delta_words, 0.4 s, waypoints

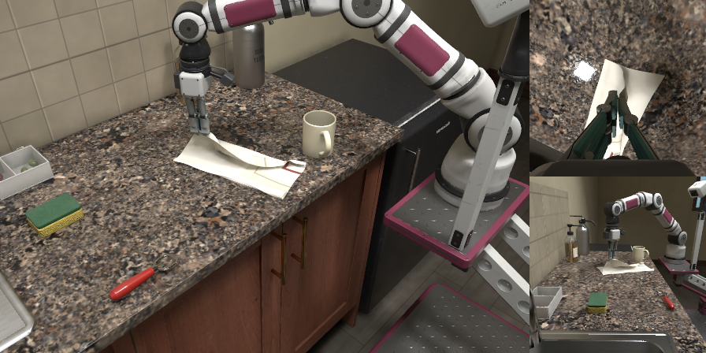R -155 576 965, -1 100 0, 18 0 98, 2. Camera 669, 0 60 80, 100 1 0

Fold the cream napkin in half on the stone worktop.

R left 1 down 5 away 11 cw 2 close 2
